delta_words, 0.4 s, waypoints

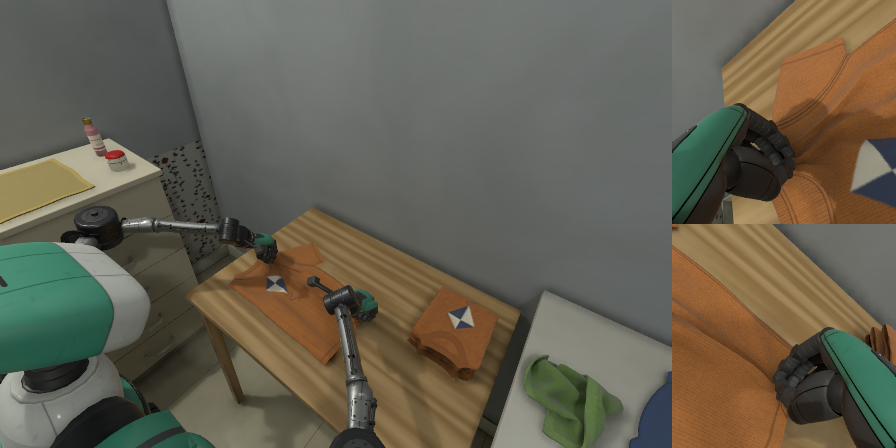R 77 796 560, -1 100 1, 61 0 79, 0, tips 16 50 118, 21 59 124, 4 57 123, -12 57 122, -28 59 109. L -215 796 778, 1 100 0, -61 1 -79, 0, tips 16 -47 120, 21 -59 124, 4 -56 123, -12 -57 122, -28 -59 109. Base. Camera 812, 2 63 78, 100 -3 0

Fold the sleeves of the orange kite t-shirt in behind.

R left 2 near 2t502518490i499481493m500494498r500496500l500498500 L left 2 down 1 near 3t503478488i500519493m501506498r500503500l500503500 B500500500
